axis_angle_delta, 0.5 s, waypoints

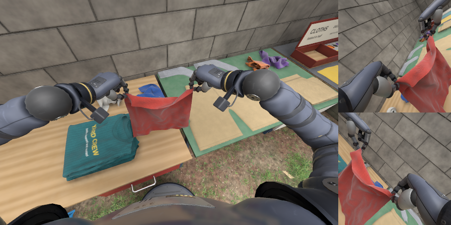R 467 -129 1150, 36 22 -91, 74 53 42, 0, tips 11 42 122, 17 54 125, 7 45 63, -10 43 56, -22 42 51. L 459 125 1150, 36 -20 -91, -78 48 -42, 0, tips 15 -40 123, 17 -52 124, 7 -45 63, -10 -43 56, -22 -42 51. Base. Head -5 55. Camera 122 -6 1496, 57 -5 -82, -9 -100 0

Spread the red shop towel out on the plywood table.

right position: 1.3 -0.2 5.8; rotation: 0.34 -0.37 -0.87 10.4; thumb: 0.8 2.7 -1.3; index: 0.5 -2.8 -1.5; middle: 0.0 0.0 0.1; ring: 0.0 0.0 0.0; little: 0.1 0.0 0.0
left position: 2.2 0.6 5.9; rotation: -0.40 -0.55 0.74 7.8; thumb: 0.4 -2.9 -1.4; index: 0.5 2.7 -1.5; middle: 0.0 0.0 0.0; ring: 0.0 0.0 0.0; little: 0.0 0.0 0.0
base: 0.0 0.0 0.0
head: 0.1 0.0
